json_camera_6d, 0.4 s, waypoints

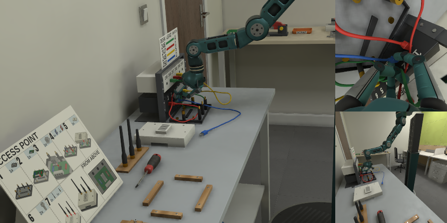R 49 -50 2160, -51 73 45, -81 -58 3, 22, tips 0 29 105, 13 8 150, -12 7 149. Base. Camera 1556, -8 -94 -34
{"arm": {"position": [0.049, -0.050, 2.160], "rotation": [-0.284, 0.347, -0.894, -0.811, -0.584, 0.031], "gripper": 0.022, "thumb": [0.000, 0.029, 0.105], "index": [0.013, 0.008, 0.150], "middle": [-0.012, 0.007, 0.149]}, "base": [0.000, 0.000, 0.000]}

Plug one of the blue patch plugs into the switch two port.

{"arm": {"position": [0.039, -0.050, 2.162], "rotation": [-0.301, 0.340, -0.891, -0.803, -0.594, 0.044], "gripper": 0.008, "thumb": [0.000, 0.029, 0.105], "index": [-0.004, -0.002, 0.139], "middle": [0.005, -0.003, 0.137]}, "base": [0.000, 0.000, 0.000]}
